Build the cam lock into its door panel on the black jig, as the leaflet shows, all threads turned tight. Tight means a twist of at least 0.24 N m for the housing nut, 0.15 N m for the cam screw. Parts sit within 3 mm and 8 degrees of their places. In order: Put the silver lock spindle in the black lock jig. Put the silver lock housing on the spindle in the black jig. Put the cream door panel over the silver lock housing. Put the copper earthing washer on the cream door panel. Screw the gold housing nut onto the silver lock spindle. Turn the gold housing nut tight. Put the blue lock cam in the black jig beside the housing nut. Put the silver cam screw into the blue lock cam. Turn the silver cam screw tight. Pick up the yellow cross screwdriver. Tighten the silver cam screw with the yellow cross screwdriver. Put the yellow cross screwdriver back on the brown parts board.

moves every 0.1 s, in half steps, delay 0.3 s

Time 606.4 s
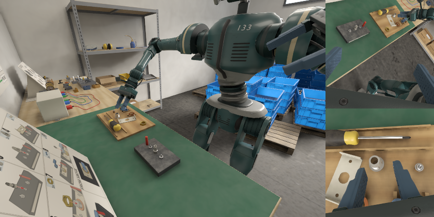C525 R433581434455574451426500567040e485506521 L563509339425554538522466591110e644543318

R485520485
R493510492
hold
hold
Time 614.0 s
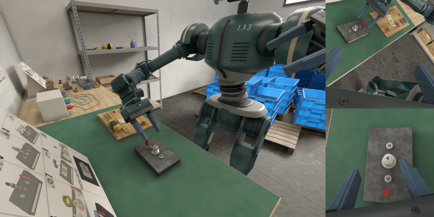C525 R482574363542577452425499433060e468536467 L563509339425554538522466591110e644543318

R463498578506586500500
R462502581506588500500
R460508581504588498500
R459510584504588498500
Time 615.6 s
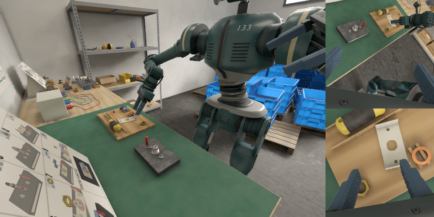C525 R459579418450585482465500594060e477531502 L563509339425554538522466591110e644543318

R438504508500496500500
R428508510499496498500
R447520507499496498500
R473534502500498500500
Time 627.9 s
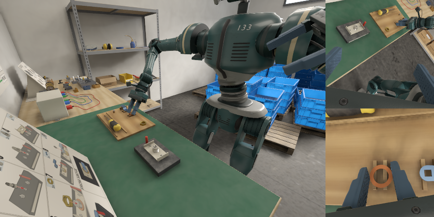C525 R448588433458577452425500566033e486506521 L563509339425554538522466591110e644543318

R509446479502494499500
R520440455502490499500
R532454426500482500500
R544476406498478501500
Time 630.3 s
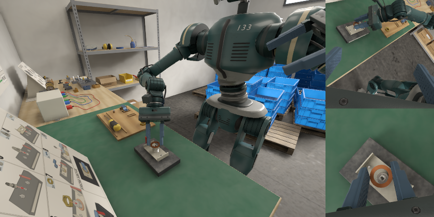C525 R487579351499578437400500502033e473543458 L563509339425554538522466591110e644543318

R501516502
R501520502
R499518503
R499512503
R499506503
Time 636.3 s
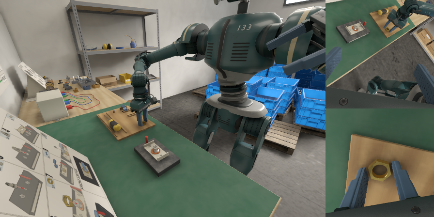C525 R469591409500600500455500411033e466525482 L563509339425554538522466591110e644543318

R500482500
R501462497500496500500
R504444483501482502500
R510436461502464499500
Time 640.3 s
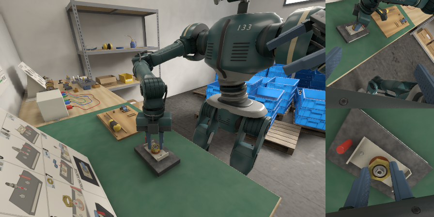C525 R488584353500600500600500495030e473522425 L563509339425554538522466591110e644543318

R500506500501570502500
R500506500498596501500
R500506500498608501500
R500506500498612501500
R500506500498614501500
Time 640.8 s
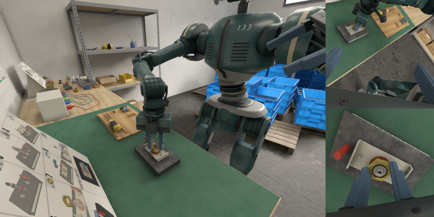C525 R488584353500600500596500472030e474522425 L563509339425554538522466591110e644543318

R500506500499614503500
R499506498498614501500e507522501
R499506498498616501500
R499506498496616502500
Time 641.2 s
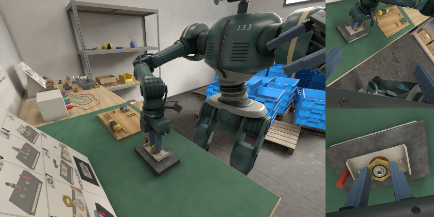C525 R488584353500600500548500412030e474525426 L563509339425554538522466591110e644543318

R499506498497614503500
R499506498499614503500
R499506498498614501500
R501506497496614502500e510526504
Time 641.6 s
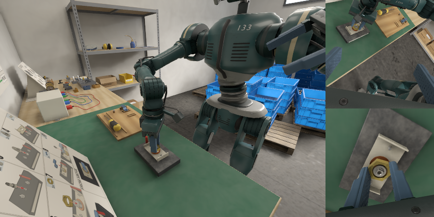C525 R488584353500600500467500405030e475528426 L563509339425554538522466591110e644543318

R501504497497614503500
R501504497497614503500
R501504497496614502500
R501504497496614502500
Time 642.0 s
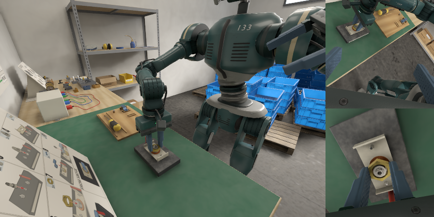C525 R487584353501600500409501459030e477532426 L563509339425554538522466591110e644543318

R502504499498616501500
R502504499498614501500e519530499
R502504499499614503500
R501504497499614503500
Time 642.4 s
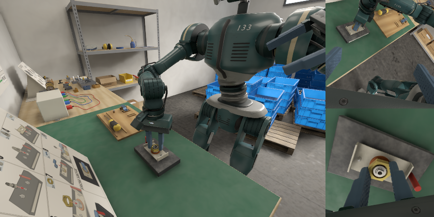C525 R487584353500600500408500539030e479536426 L563509339425554538522466591110e644543318

R502504499496616502500e508512499
R502504499496614502500
R502504499498614501500e500502500
R502504499498614501500
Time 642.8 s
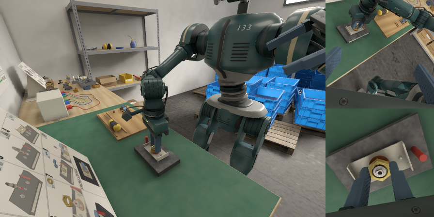C525 R487585353500600501466499594030e483541426 L563509339425554538522466591110e644543318

R502504499498614501500
R502504499498610501500
R502504499500590500500
R504504498500564500500
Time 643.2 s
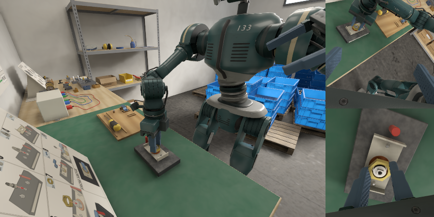C525 R487585353500600500555501583030e484544426 L563509339425554538522466591110e644543318

R504504498500534500500
hold
R502504499499502498500
hold
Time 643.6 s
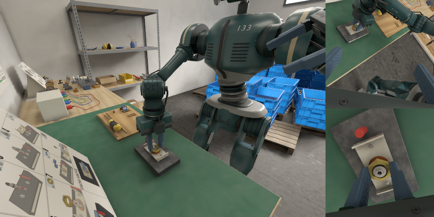C525 R487585353499600500591501540030e487546425 L563509339425554538522466591110e644543318

R504504498499500498510
R504504498500500500508
R502502499
hold
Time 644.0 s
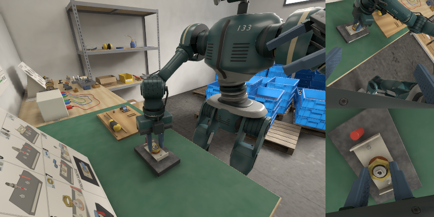C525 R487585353500600500592500538030e487547426 L563509339425554538522466591110e644543318

R500498500500496500500
R500498500502468499500
R497496499501434497500
R497496499501410497500
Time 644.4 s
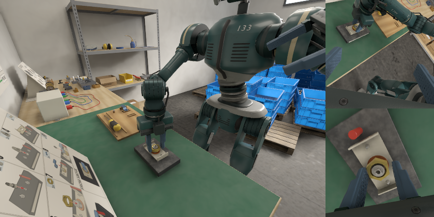C525 R488585353500600500592500539038e487547425 L563509339425554538522466591110e644543318

R498498501502398499500
R499500503502394499500
R500500500502392499500
R500502500502392499500
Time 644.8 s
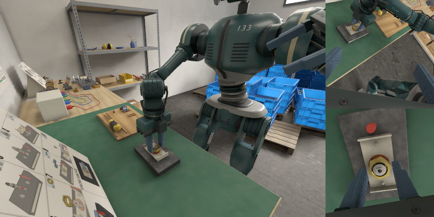C525 R488584353500600500569500572038e484544426 L563509339425554538522466591110e644543318

R500500500501392497500
R500500500501392497500
R500500500502392499500
R498500501502390499500
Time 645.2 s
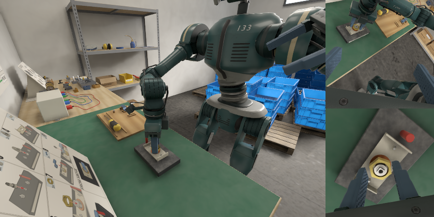C525 R488585353500600500488500599038e480537426 L563509339425554538522466591110e644543318

R498500501501390497500e493486499
R500500500501392497500
R500502500502392499500
R500500500502392499500
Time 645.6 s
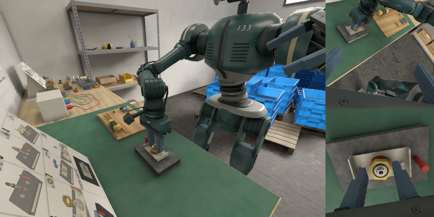C525 R488584353500600500427500568038e478534426 L563509339425554538522466591110e644543318

R500500500504392498500
R500500500502392499500
R500500500501392497500
R498500501503392497500
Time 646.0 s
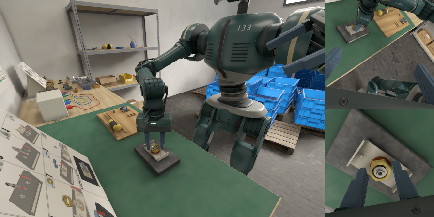C525 R488584353500600500400500496038e476530426 L563509339425554538522466591110e644543318

R498500501502392499500e497492499
R500500500502390499500
R500500500502392499500
R500500500502392499500
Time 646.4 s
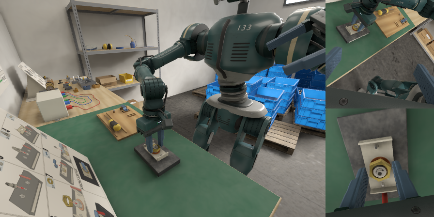C525 R487584353500600500440500420038e475526426 L563509339425554538522466591110e644543318

R501502502503392497500
R498500501503390497500
R497500499502396499500
R500500500502416499500
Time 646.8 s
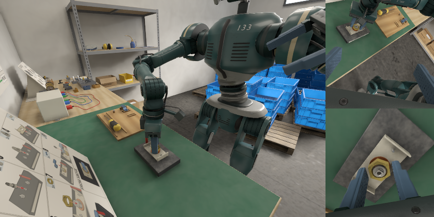C525 R488584353500600500515500401038e474523426 L563509339425554538522466591110e644543318

R502500499502440499463
R500500500500468500500
R500500500500490500500
hold
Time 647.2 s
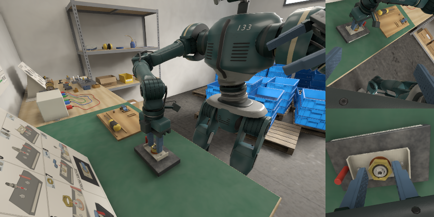C525 R488584353500600500573500432038e473521425 L563509339425554538522466591110e644543318

R500500500500506500500
R500502500500534500500
R500504500498566501500
R500504500498590501500
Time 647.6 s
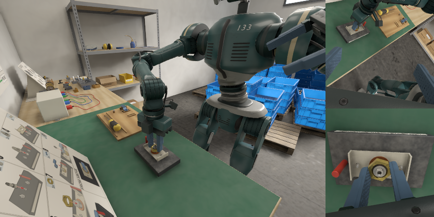C525 R488584353500600500579500439030e473521425 L563509339425554538522466591110e644543318

R500504500498604501500e505522502
R500504500499610503500
R502504499497610503500
R502504499496610502500
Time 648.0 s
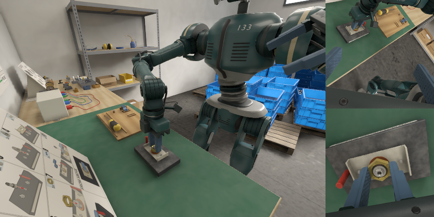C525 R488584353500600500540500408030e474523425 L563509339425554538522466591110e644543318

R502504499496612502500
R502504499498612501500
R501504497498610501500
R501504497496610502500
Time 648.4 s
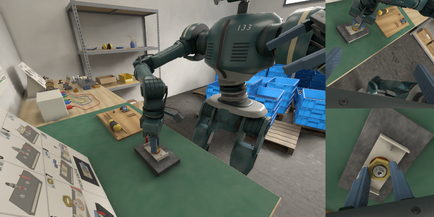C525 R488585353500600500462500408030e475526426 L563509339425554538522466591110e644543318

R501504497497612503500
R499504498497612503500
R499504498497610503500
R499504498497610503500
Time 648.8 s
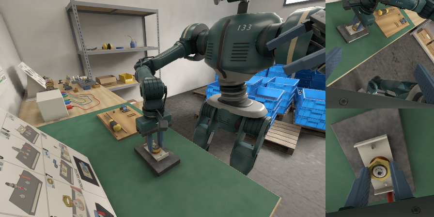C525 R488585353501600500411501454030e476529426 L563509339425554538522466591110e644543318

R499504498498612501500
R499504498498612501500
R499504498499610503500
R499504498497610503500e514526498
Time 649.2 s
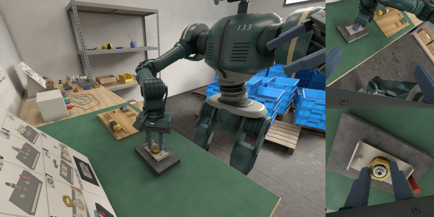C525 R488585353500600500409500542030e477533426 L563509339425554538522466591110e644543318

R499504498497612503500
R499504498499612503500
R502504499498612501500
R502502499498610501500
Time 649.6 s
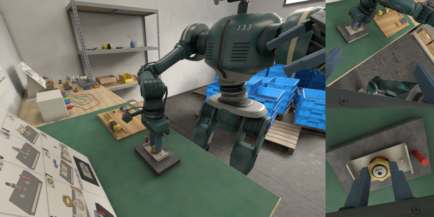C525 R488585353500600500457500590030e479536426 L563509339425554538522466591110e644543318

R502502499498610501500
R502502499498610501500
R502502499498608501500
R502502499500586500500
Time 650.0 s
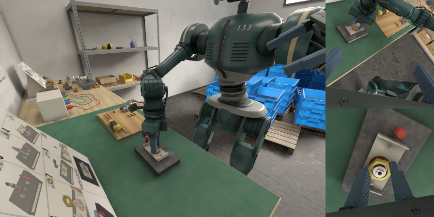C525 R488585353500600500536500593030e482541426 L563509339425554538522466591110e644543318

R502502499500560500500
R502502499500532500500
hold
hold
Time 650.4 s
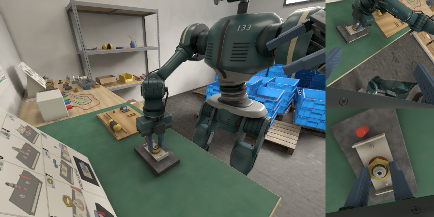C525 R487585353500600500589500545030e486545426 L563509339425554538522466591110e644543318

R502500499499498498510
R502500499499498498508
hold
R500500500500500500500
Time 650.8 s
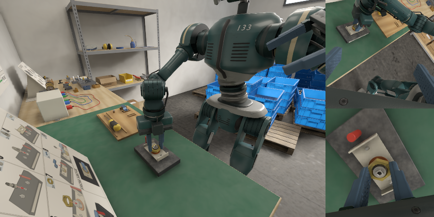C525 R487585353500600500595500531030e487546426 L563509339425554538522466591110e644543318

R500500500500496500500
R500498500500468500500
R500496500500434500500e490490502
R500498500502410499500
